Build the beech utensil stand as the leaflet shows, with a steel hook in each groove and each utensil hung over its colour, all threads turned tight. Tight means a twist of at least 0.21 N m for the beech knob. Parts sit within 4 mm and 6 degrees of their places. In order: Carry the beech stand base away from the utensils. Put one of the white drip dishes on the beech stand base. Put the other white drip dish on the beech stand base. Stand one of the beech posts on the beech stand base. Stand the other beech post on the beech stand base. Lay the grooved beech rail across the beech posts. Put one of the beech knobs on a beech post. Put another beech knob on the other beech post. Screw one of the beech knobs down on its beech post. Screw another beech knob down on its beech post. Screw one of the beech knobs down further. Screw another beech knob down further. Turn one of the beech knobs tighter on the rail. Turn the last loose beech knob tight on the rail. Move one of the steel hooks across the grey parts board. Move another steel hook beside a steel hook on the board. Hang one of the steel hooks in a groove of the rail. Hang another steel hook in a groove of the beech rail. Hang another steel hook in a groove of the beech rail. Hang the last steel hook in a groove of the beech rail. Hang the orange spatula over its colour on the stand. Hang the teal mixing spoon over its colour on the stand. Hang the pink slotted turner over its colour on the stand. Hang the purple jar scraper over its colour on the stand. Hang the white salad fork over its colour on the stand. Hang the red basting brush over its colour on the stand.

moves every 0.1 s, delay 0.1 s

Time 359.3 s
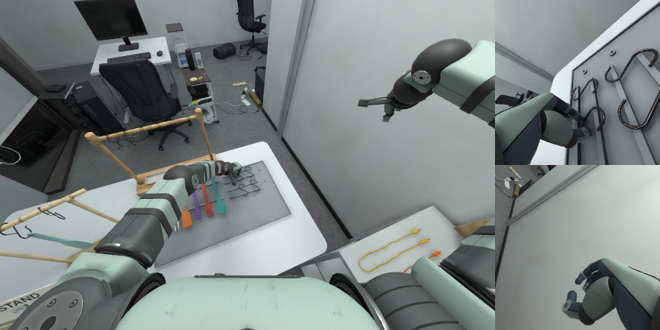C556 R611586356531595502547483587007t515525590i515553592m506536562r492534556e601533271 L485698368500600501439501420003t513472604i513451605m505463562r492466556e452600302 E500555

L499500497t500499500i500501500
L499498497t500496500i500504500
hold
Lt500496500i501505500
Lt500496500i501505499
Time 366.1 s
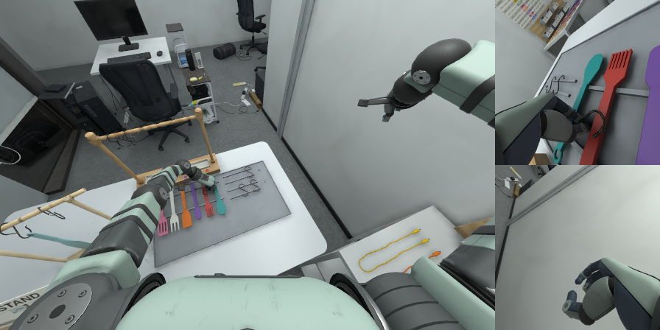C556 R611586356531595502547483587007t515525590i515553592m506536562r492534556e601533271 L450698347500600500400500509000t513466604i514457605m505463558r492465551e428611295 E500555

Le497488506
L500498498e497488506
L500492498e497484507
L500484498e494477509
L499478497e493471510
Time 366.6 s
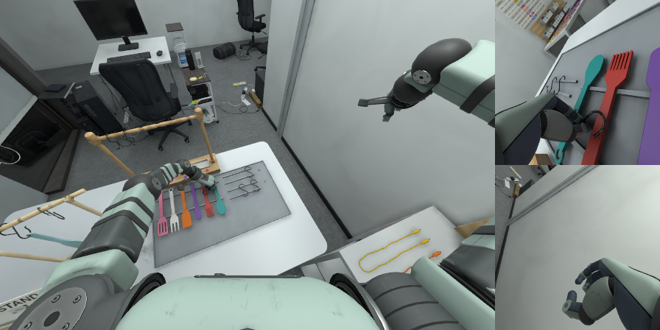C556 R611586356531595502547483587007t515525590i515553592m506536562r492534556e601533270 L451695346500600500400500509000t513466604i514457605m505463558r492465551e425601299 E500555

L499475495e493467510
L499474492i501504499
L499475489
L499476486
L499477486
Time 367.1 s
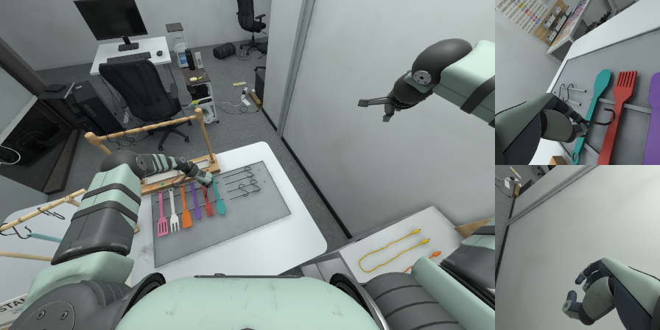C556 R611586356531595502547483587007t515525590i515553592m506536562r492534556e601533271 L450683342499600500400499509000t513466604i515458605m505463558r492465551e422581304 E500555

L498476488
L498472491
L498466496500499499500
L493460500501498500500
L483456504504496500500
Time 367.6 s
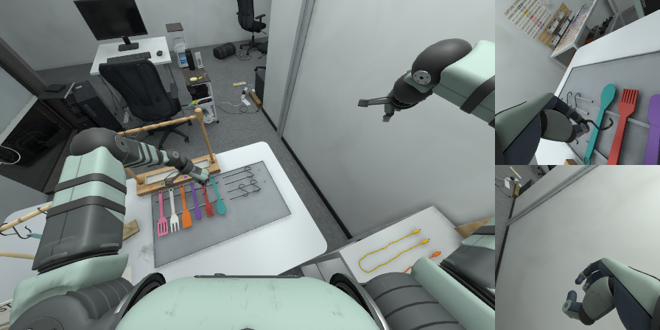C556 R611586356531595502547483587007t515525590i515553592m506536562r492534556e601533270 L449666339500600501400499508000t513466604i515458605m505463558r492465551e421563303 E500555

L476454507506494501500
L471454508507493501500
L470454509508492501500
L470454509508492501500
L471455509507493501500
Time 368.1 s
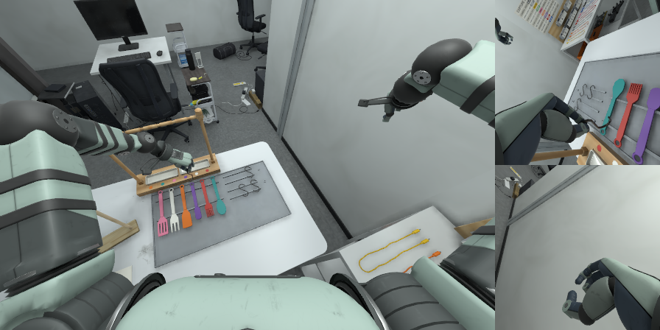C556 R611586356531595502547483587007t515525590i515553592m506536562r492534556e601533271 L434642345497599514400498495000t513466604i515458605m505463558r492465551e413543293 E500555

L471454509507493501500
L471454509508492501500
L471455508508492501500
L471455509507493501500e488483477
L471455509507493501500
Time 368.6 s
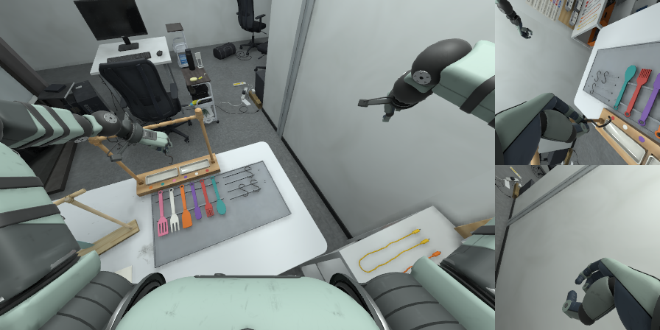C556 R611586356531595502547483587007t515525590i515553592m506536562r492534556e601533271 L419618351492596527402498481000t513466604i515458605m505463558r492465551e407530281 E500555

L471454509508492501500
L471455509508492501500
L473463510507493501500
L476483511506494501500
L483502510505496501500
